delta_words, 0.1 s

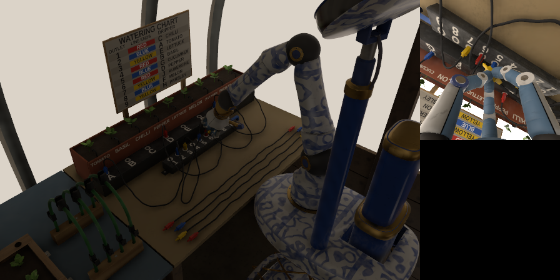R -6 917 1238, -24 85 47, -75 15 -65, 2, tips 0 -3 144, 11 5 146, -11 4 146. Base. Camera 1037, -1 62 79, 100 1 0

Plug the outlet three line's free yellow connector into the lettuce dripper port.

R left 21 up 23 away 19 tipnear 5 cw 7 tipleft 15 close 1t500511493i482490488m520491488 B500500500
